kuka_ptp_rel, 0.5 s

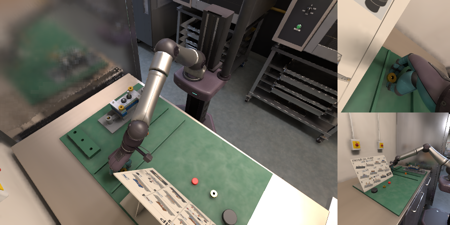R joints -3 53 20 62 -47 39 51, 756 132 28, 0 0 -100, 99 -17 0, 22, tips 15 26 125, 24 64 125, 6 63 125, -10 40 65, -21 39 59. Torso joints 595. Base. Camera 849 449 817, -47 -38 -79, -65 76 2

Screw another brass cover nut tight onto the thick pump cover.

PTP_REL {A1 7.05, A2 -14.89, A3 2.27, A4 15.63, A5 3.79, A6 -1.70, A7 -2.88}
GRIP(5.5)
SET_thumb({thumb_x 0.5, thumb_y 3.0, thumb_z -1.0})
SET_index({index_x -0.3, index_y -3.4, index_z -0.9})
SET_middle({middle_x 0.3, middle_y -3.6, middle_z -1.0})
SET_ring({ring_x 0.1, ring_y 0.0, ring_z -4.1})
SET_little({little_x 0.7, little_y 1.0, little_z -3.8})
